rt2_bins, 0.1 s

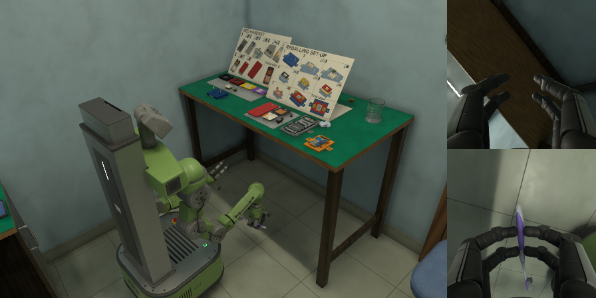R 455 -200 210, -1 1 -100, -98 -22 0, 5, tips 18 -11 130, 18 10 130, -18 10 130, -18 -11 130. L 529 124 430, 73 -31 61, 65 59 -47, 40, tips 18 28 146, 18 -28 147, -18 -28 147, -18 28 147. Base. Camera -503 -1120 1585, 54 65 -54, 73 -68 -8

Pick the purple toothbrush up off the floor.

0 128 128 128 128 128 128 255 128 128 128 128 128 128 128 128 128 128 128 128 123 110 113 151 128 118 174 128 128 128 128 128 128 128 128 128 128 128 128 128 128 128
